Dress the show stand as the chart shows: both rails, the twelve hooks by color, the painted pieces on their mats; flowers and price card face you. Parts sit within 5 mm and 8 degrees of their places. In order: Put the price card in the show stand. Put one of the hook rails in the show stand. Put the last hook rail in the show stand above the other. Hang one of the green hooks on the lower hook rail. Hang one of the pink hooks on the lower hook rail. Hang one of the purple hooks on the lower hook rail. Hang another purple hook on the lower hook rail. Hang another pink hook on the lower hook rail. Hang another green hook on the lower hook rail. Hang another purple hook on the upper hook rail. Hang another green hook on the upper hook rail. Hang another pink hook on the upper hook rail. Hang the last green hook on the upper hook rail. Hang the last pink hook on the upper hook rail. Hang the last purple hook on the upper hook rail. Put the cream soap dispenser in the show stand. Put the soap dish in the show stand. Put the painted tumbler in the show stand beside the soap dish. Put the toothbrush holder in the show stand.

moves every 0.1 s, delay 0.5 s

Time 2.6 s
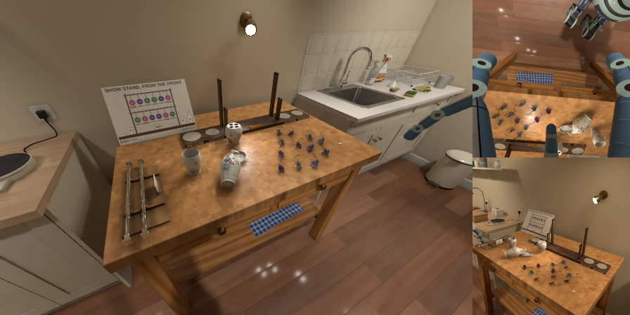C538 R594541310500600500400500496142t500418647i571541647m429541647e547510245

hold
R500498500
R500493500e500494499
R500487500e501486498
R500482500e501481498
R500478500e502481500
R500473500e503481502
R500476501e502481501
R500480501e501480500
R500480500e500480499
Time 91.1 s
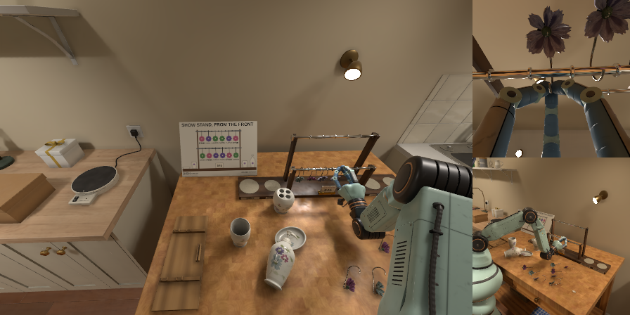C538 R614626397501475597417446487000t500492646i508504646m493504646e592561311

Rt500498501
Rm498501501
hold
Rt500499500
hold
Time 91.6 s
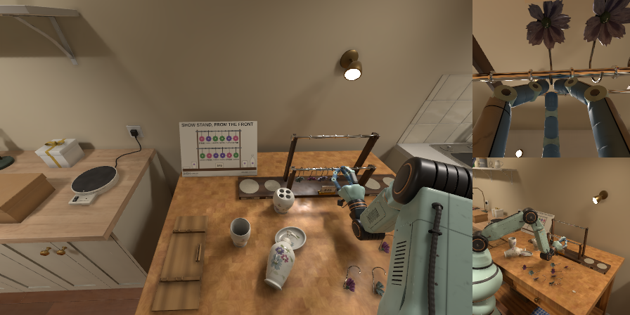C538 R614627397501475597417446487009t500488646i512506646m490506646e593562311

hold
Ri500501500
Rt500497500i503502500m498501500
R501500489499501501500t500496500m497502500
R501500474498501501500t500497500
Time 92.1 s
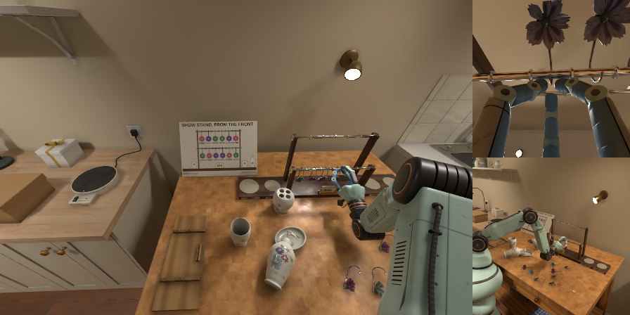C538 R614627397501475597417446487012t500486647i512507646m488507647e593562311

R503500468494502502500m498501500
R505501470488504504500
R506502477484505505500
R506502485482504504500
R507502491481504503500
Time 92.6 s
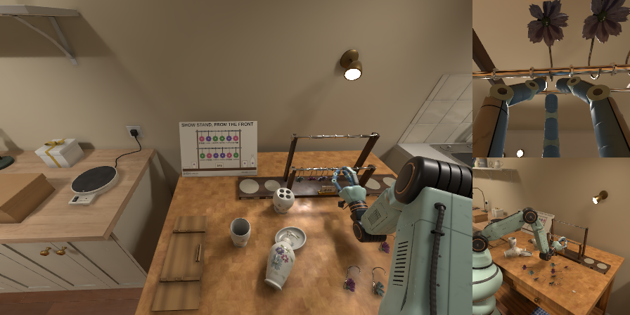C538 R615627393502476597417445489017t500483646i514508646m486508647e593561311

R508502493481504503500
R507502495482504503500
R508502496482504502500
R508503498481505501500
R509503499481506501500
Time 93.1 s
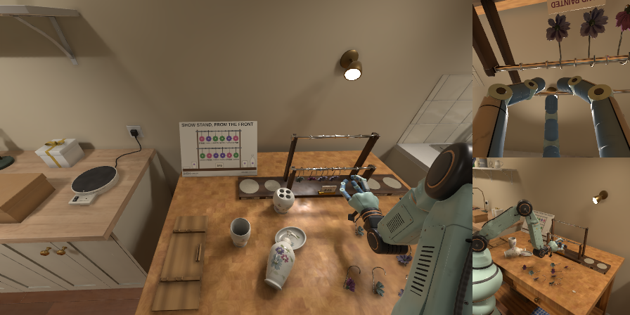C538 R618629381510502599421439510019t500482646i515509646m485509647e592547301

R509503499482506501500
R510504499482506501500
R511505501482507501500
R511506501482508500500
R511506502482509500500
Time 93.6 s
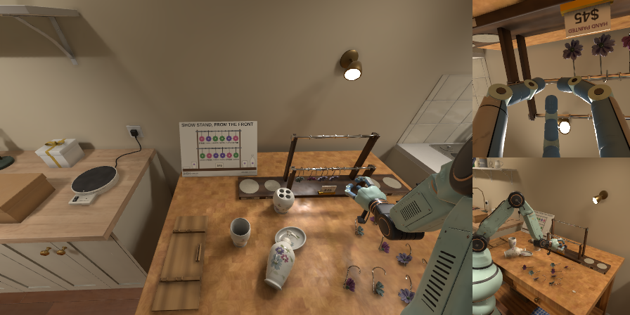C538 R623631378518536591426444537019t500482646i515509646m485509647e584533291

R511506502483509500500
R512507502483509499500
R511507502483509499500
R511507503484510499500
R512507503484511499500
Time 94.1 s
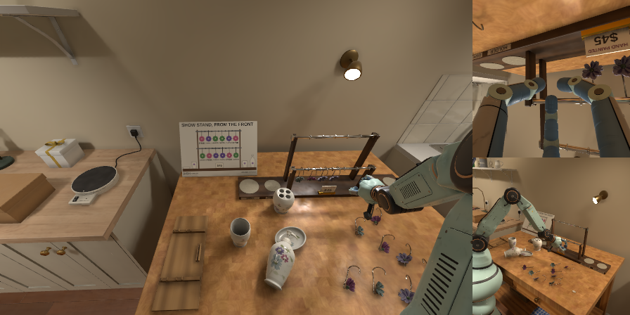C538 R629634378528563572433459562019t500482646i515509646m485509647e578528288

R512507503485512498500
R511508502485512498500
R511508502485512497500
R510508502486513497500
R510509502487513497500
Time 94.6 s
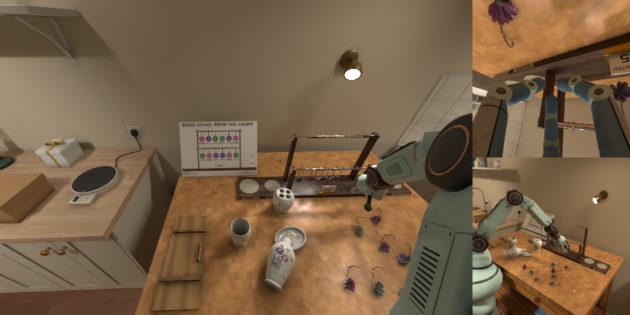C538 R635639378539581543446482582019t500482646i515509646m485509647e576531294

R511511501487513496500
R513514500488514496500
R515517499489515496500
R517522497491513497500
R518525495495509498500
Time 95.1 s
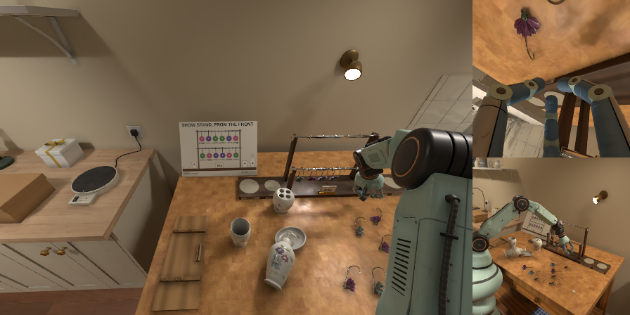C538 R641643378549587510467508594019t500482646i515509646m485509647e577542305

R514519495497505499500
hold
hold
hold
R507505498500502499500
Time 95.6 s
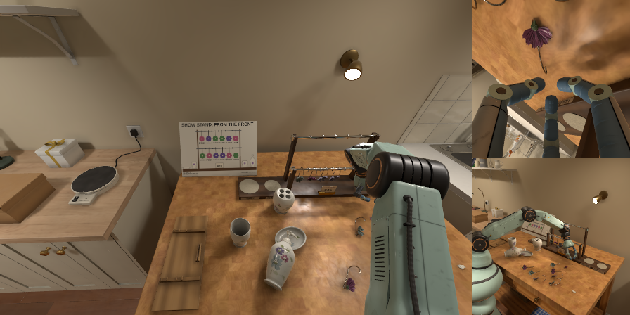C538 R649652377552583480491528596019t500482646i515509646m485509647e582563317

R514510496500504499500
R515512496500504499500
R511511496500503499500t500505500i497498500m504497500
R508510496
R506508498t500505500i496498500m505497500
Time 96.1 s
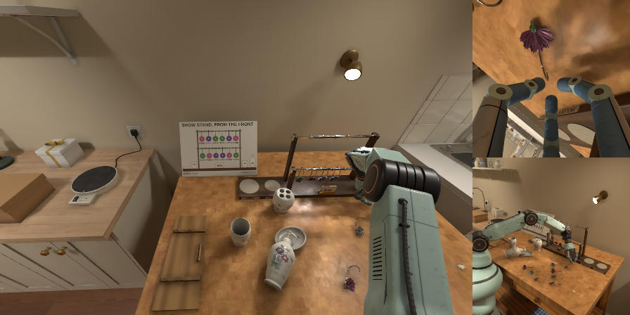C538 R652655376552582477495530595019t500482646i515509646m485509647e584569319

Rt500505500i496498500m505497500
Rt500505500i496498500m505497500
Rt500505500i496498500m505497500
Rt500505500i496498500m505497499
Rt500505500i496497500m504498499
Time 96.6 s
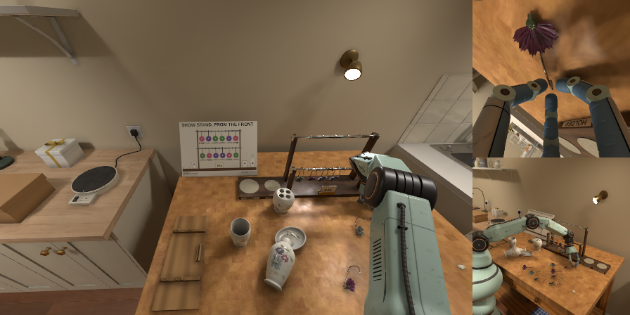C538 R658661374551582474500530595012t500486647i513507646m488507647e588575320

Rt500502499i497498498m504498498
Rt500502498i495497497m505497497
hold
Rt500503498i496497497m504498497
hold
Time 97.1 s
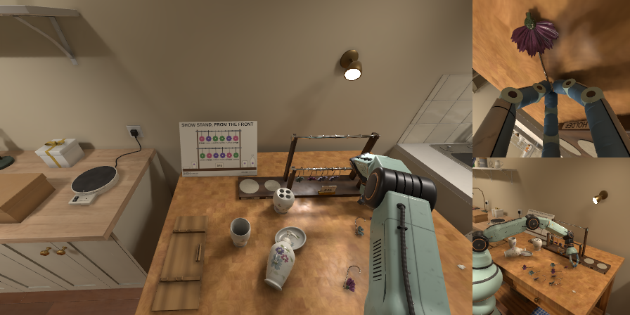C538 R658662374552582474500530595001t500492647i509505647m493504647e588576320

R500498500
R500486500501500500500
R499471500502499500500
R497459499505495499500
R494455498508491499500
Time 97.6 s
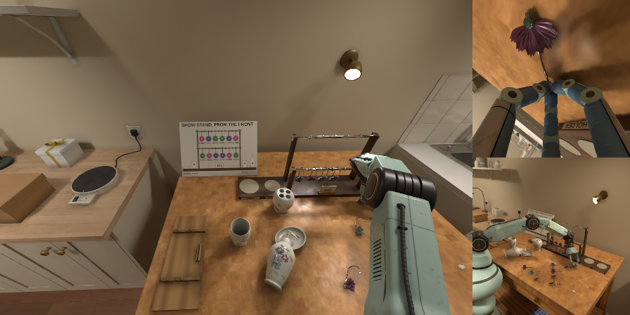C538 R658662374552582474500530595000t500492647i508505646m494503646e588576320

R492460497510488500500
R492469496511487500500
R492476496512487500500
R492480496512487501500
R492482496512487501500
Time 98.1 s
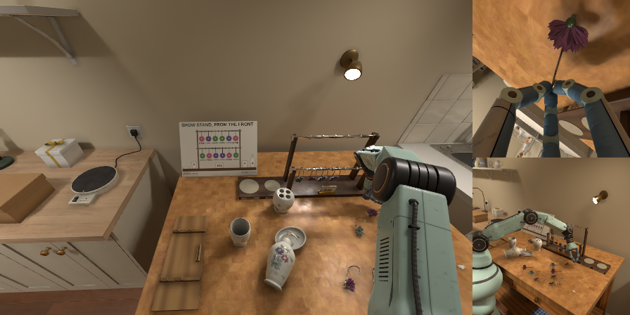C538 R658649373554582482495525597000t500492647i508505646m494503646e586566317

R491483496513487500500i497497498m503499499
R491483495513487500500
R490483496513488500500
R490484496514489500500
R488486496514489500500
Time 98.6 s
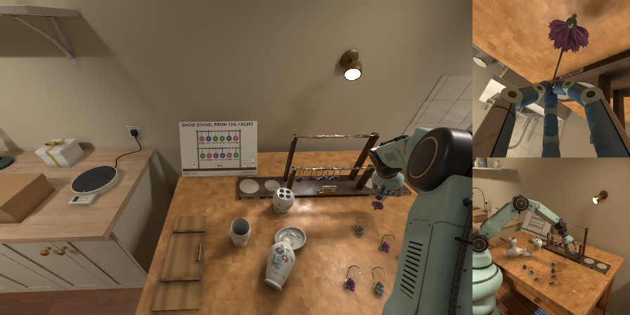C538 R653634373555583513471504596000t500492647i508505646m494503646e580540302

R489486496514489500500
R489486496514489500500
R489488496514490499500
R489488498515490499500
R488488499515490500500
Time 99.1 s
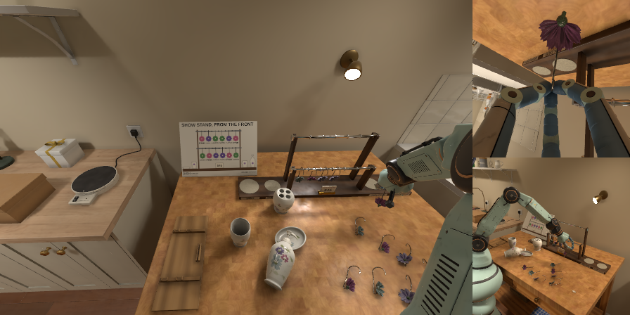C538 R648624371549574546450481585000t500492647i508505646m493503646e576527287

R489489499515490500500
R490490500515490500500
R490490501516490501500
R491490503516490501500
R491491504516490500500
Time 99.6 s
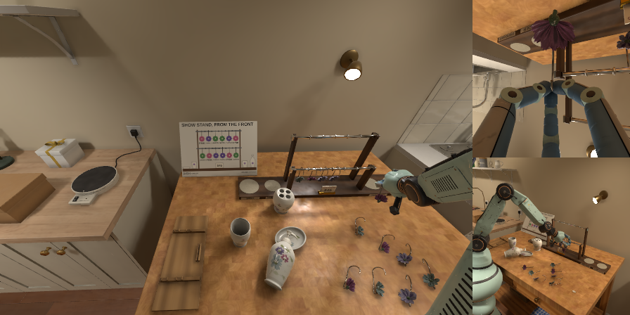C538 R641616370537558573434461565000t500492647i508505646m494503646e575522278

R492492505516490500500
R493492506516490500500
R494492508516491500500
R494493510516491500500
R494493515516490499500
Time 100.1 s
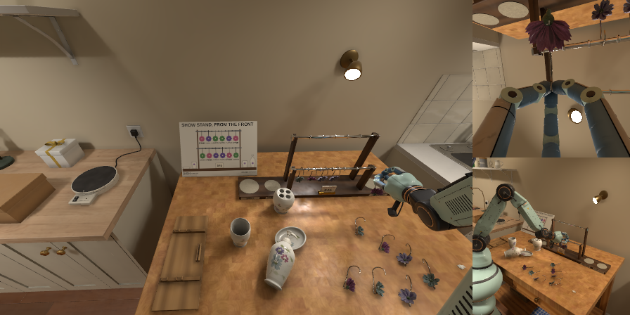C538 R635610371522534592425446538000t500492647i508505646m494503646e579522277

R494493520515490498500
R495494525512492497500
R497495527509494497500
R498497518505496498500
R499499506
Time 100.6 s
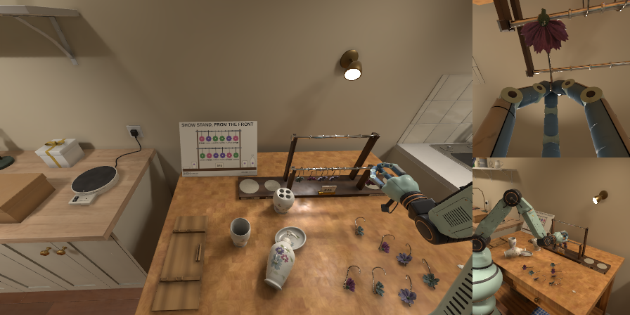C538 R631605376505505600421439507000t500492647i508504646m494503647e588529282

hold
hold
hold
hold
R500497515500502500500
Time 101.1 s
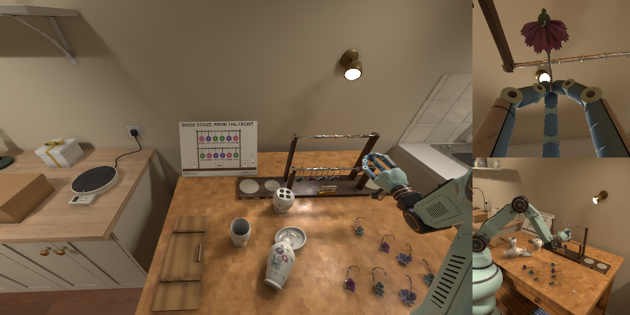C538 R628602387492489599419443487000t500492647i508504646m494503647e594539291

R500494531500504500500
R499496539499504500500
R499500541
R499507536500502500500
R499515528
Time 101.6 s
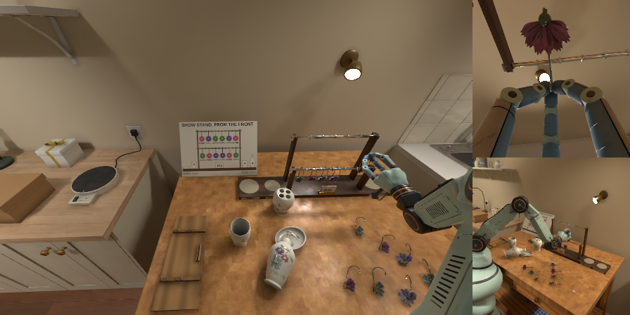C538 R629601388493489599419443488000t500492647i508504646m494503647e594539291

R499522518
R500526508500500500500
R500526499
R500525493
R500523489
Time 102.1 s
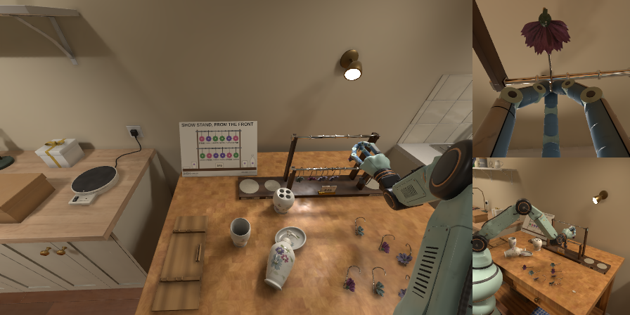C538 R628602408497489599418443492000t500492647i508504646m494503647e591545299

R501522486
R501515483
R501510480
R501508481
R500509484
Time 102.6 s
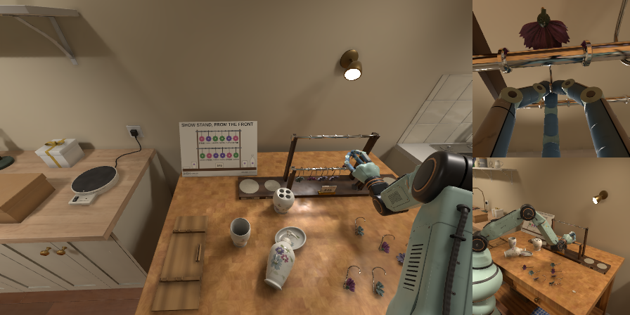C538 R628616409498489599418443492000t500492647i508504646m494503647e594555306

R500511490
R500511495i498499499m502499499
R500508498t500501500i499500500m501500500
R500503500t500499500i501500500m499501500
R500501500t500497500i503501500m497502500
